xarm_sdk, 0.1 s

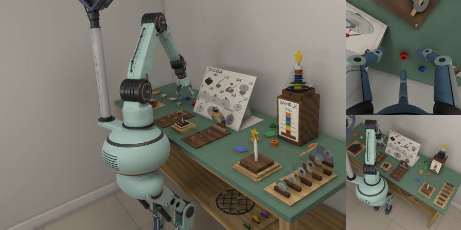R 493 153 82, 26 3 -97, 24 97 10, 69, tips 0 -49 147, 34 19 147, -34 19 147. Base. Camera -850 -1127 742, 62 68 -39, 68 -71 -15
arm.set_servo_cartesian([492.9, 153.4, 81.9, 174.2, 13.9, 164.9])
arm.set_gripper_position(411)
arm.move_thumb(0.0, -49.5, 146.7)
arm.move_index(33.6, 19.3, 146.9)
arm.move_middle(-33.7, 19.4, 146.9)
base.move(0.0, 0.0, 0.0)

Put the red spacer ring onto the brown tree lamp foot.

arm.set_servo_cartesian([529.1, 182.1, 64.0, 171.7, 14.5, 165.3])
arm.set_gripper_position(316)
arm.move_thumb(0.0, -37.5, 146.7)
arm.move_index(28.6, 16.3, 146.9)
arm.move_middle(-28.7, 16.4, 146.9)
base.move(0.1, 0.2, 0.0)
